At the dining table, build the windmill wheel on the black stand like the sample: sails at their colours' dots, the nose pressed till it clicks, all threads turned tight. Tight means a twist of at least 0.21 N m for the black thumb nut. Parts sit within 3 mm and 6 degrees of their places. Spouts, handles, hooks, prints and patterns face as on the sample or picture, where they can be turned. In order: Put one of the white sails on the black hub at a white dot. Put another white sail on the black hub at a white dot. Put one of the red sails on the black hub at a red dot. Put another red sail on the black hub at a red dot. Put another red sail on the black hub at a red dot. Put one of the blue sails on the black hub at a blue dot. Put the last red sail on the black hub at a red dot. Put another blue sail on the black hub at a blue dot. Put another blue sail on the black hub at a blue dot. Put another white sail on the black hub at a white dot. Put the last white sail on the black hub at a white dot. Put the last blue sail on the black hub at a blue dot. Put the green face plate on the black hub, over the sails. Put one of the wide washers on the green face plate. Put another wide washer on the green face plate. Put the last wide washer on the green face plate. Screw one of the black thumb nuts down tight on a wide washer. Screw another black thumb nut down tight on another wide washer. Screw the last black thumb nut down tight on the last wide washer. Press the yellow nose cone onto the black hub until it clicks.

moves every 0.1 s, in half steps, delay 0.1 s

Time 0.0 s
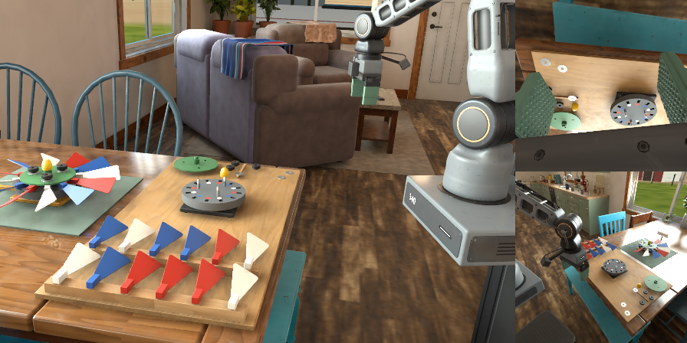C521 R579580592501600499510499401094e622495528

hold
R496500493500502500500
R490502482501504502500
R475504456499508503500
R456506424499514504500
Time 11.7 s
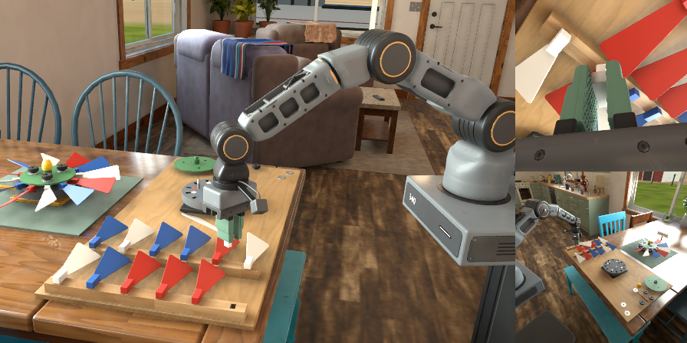C521 R492628476501600498436500424013e563537495

R488500608503396501500
R487500606503396501500
R487500606503396501500
R487500606503398501500
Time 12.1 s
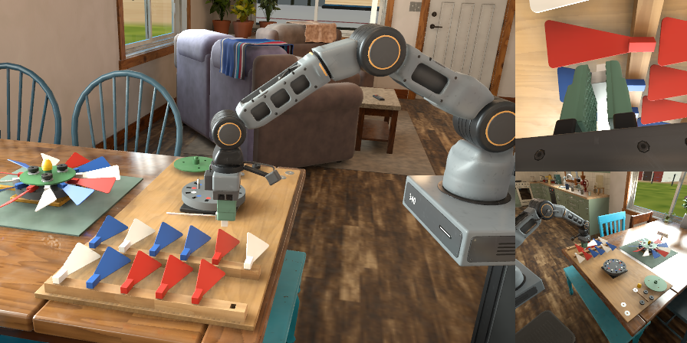C521 R490628499501600500506500400013e562535506

R487498606503396501500
R487500606501396502500
R486500604500396500500
R487500606500398500500
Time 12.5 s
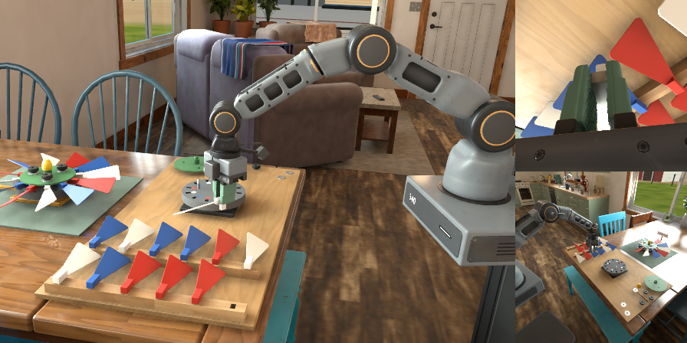C521 R487628522500600500573500432013e561536517

R487500606501398502500
R488500603501398502500
R488502597502404499500
R490512577502424499500
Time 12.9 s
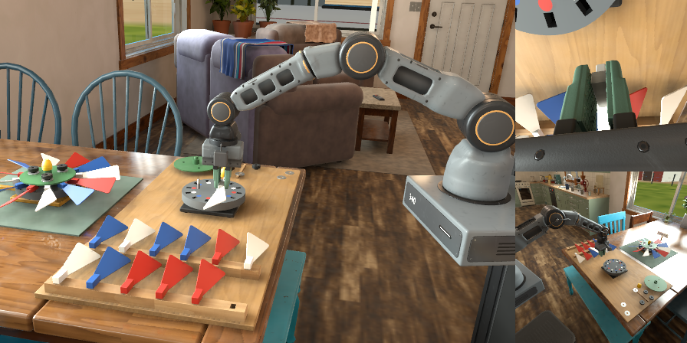C521 R485628544500600500600500501013e560541528

R494524551500448500500
R498528526501472502500
R498526507501490502500
R500516500
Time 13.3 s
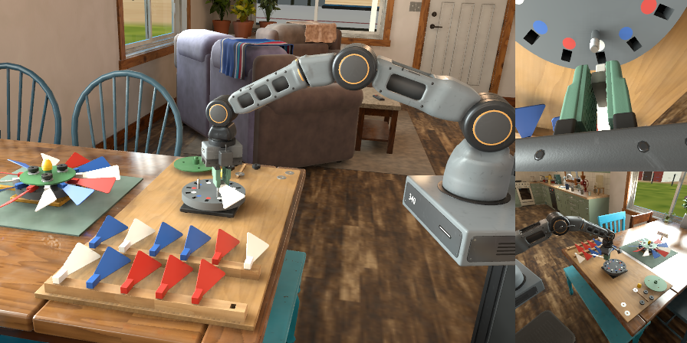C521 R484633554500600500594500533013e559548534

R500508500
R500502500
hold
hold
hold
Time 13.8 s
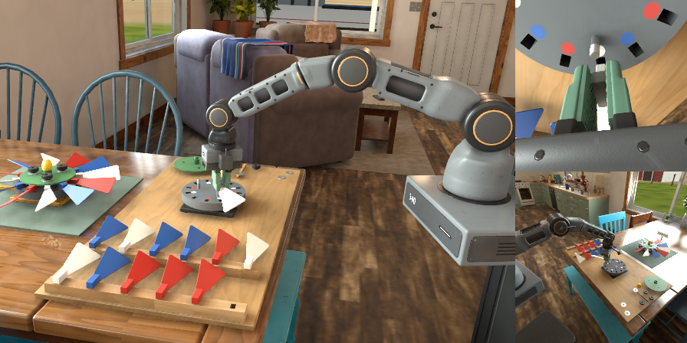C521 R483635554500600500594500533013e558549534

R500502500
R499506498
R499510498
R499510498
R499512498499502498500
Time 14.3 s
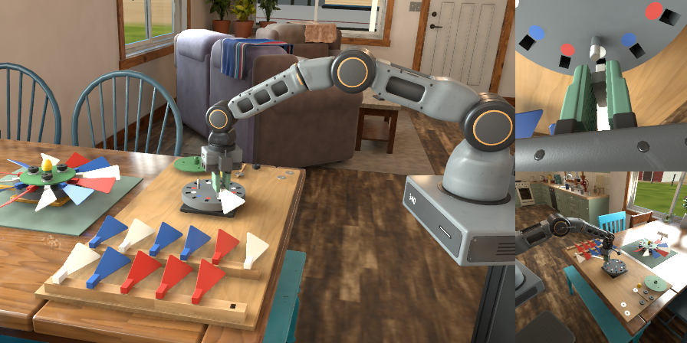C521 R483636553500600500594500533013e558550534

R499512498
R500512500500500500500
R500510500
R500512500
